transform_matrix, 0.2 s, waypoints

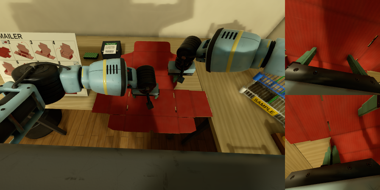R 593 -155 866, 17 -2 -98, 0 100 -2, 3. L 515 2 817, 27 0 -96, 0 100 0, 100. Base. Head 2 56. Camera 169 3 1334, 56 2 -83, 4 -100 0
right matrix: -0.985 -0.003 0.174 0.593 -0.006 1.000 -0.016 -0.155 -0.174 -0.017 -0.985 0.866; gripper: 0.003
left matrix: -0.962 -0.004 0.272 0.515 -0.004 1.000 0.000 0.002 -0.272 -0.001 -0.962 0.817; gripper: 0.100
base: 0.000 0.000 0.000
head: 0.039 0.971

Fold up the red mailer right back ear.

right matrix: -0.974 -0.020 0.225 0.572 -0.021 1.000 -0.002 -0.152 -0.225 -0.007 -0.974 0.865; gripper: 0.004
left matrix: -0.963 -0.019 0.269 0.516 -0.017 1.000 0.007 0.004 -0.269 0.002 -0.963 0.805
